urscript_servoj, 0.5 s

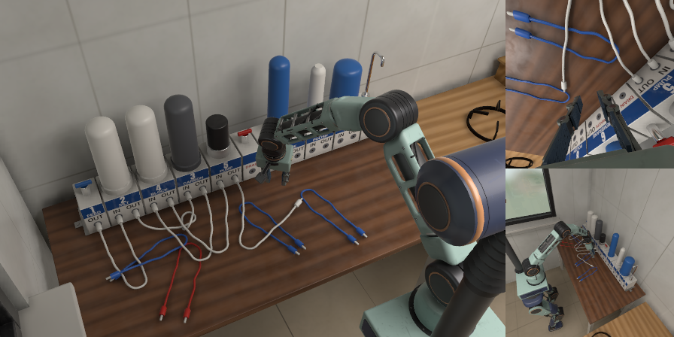R joints -7 45 18 90 -42 43 87, 621 135 115, 26 -18 -95, 60 80 1, 37. Torso joints 406. Base. Camera -316 605 1298, 62 -26 -74, -39 -92 -1
servoj([-0.1225, 0.7886, 0.3185, 1.5669, -0.7410, 0.7532, 1.5101])
rq_move(187)
set_torso([0.406])
set_base([0.000, 0.000, 0.0000])

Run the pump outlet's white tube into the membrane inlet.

servoj([-0.1639, 0.7727, 0.1859, 1.6821, -0.6800, 0.7360, 1.8431])
